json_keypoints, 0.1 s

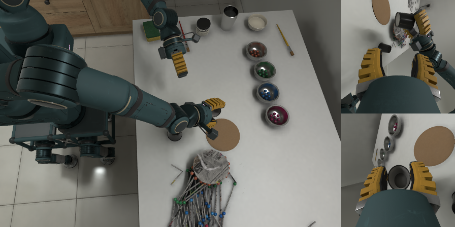R 708 -233 161, 76 27 -59, -35 -59 -72, 48. L 610 -82 181, 23 -88 -42, -7 -44 89, 61. Camera 527 -518 896, 4 37 -93, 100 -9 1
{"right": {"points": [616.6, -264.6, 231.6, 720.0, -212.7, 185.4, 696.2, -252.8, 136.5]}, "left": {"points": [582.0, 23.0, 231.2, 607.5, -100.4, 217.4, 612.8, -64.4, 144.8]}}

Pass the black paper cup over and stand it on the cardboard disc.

{"right": {"points": [628.4, -264.3, 226.7, 730.2, -214.9, 175.3, 711.8, -261.4, 134.6]}, "left": {"points": [572.5, 20.3, 227.5, 591.5, -103.4, 209.1, 608.6, -64.7, 141.1]}}
